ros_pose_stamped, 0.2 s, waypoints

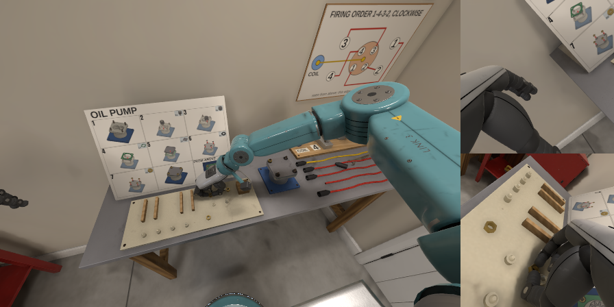R 462 -22 -4, 0 0 -100, 15 99 0, 2, tips 18 34 106, 19 58 107, 7 44 68. L 398 410 151, 0 0 -100, -100 0 0, 96, tips 15 12 123, 21 -106 124, 4 -106 125. Base. Head -14 44. Camera 169 -20 481, 69 -18 -70, -25 -97 0
right_pose: {position: {x: 0.4622, y: -0.0220, z: -0.0040}, orientation: {x: 0.076, y: 0.997, z: -0.001, w: 0.001}}
right_gripper: {position: 0.0018}
right_thumb: {thumb_x: 0.0183, thumb_y: 0.0340, thumb_z: 0.1058}
right_index: {index_x: 0.0186, index_y: 0.0578, index_z: 0.1073}
right_middle: {middle_x: 0.0065, middle_y: 0.0437, middle_z: 0.0684}
left_pose: {position: {x: 0.3984, y: 0.4097, z: 0.1506}, orientation: {x: -0.707, y: 0.707, z: 0.000, w: 0.000}}
left_gripper: {position: 0.0960}
left_thumb: {thumb_x: 0.0152, thumb_y: 0.0120, thumb_z: 0.1231}
left_index: {index_x: 0.0212, index_y: -0.1057, index_z: 0.1242}
left_middle: {middle_x: 0.0041, middle_y: -0.1062, middle_z: 0.1253}
base: {forward: 0.0000, left: 0.0000, turn_left: 0.000}
head: {pan: -0.249, tilt: 0.775}

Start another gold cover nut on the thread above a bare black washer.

right_pose: {position: {x: 0.4622, y: -0.0220, z: -0.0042}, orientation: {x: 0.076, y: 0.997, z: -0.001, w: 0.001}}
right_gripper: {position: 0.0004}
right_thumb: {thumb_x: 0.0183, thumb_y: 0.0390, thumb_z: 0.1037}
right_index: {index_x: 0.0196, index_y: 0.0518, index_z: 0.1053}
right_middle: {middle_x: 0.0065, middle_y: 0.0437, middle_z: 0.0663}
left_pose: {position: {x: 0.3982, y: 0.4096, z: 0.1506}, orientation: {x: -0.707, y: 0.707, z: 0.000, w: 0.000}}
